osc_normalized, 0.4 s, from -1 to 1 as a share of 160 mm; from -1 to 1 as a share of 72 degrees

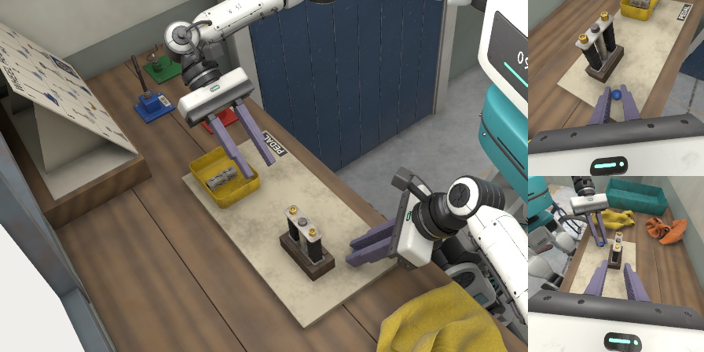R 555 -123 154, -25 75 -62, 95 33 0, 36. L 433 33 31, 55 -39 -74, -58 -82 0, 22. Camera 635 570 876, -8 -67 -73, -95 27 -14

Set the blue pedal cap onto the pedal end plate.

[0.000, 0.000, 0.000, 0.000, 0.000, 0.000, 0.44, 0.000, 0.000, 0.217, 0.000, 0.000, 0.000, 0.99]
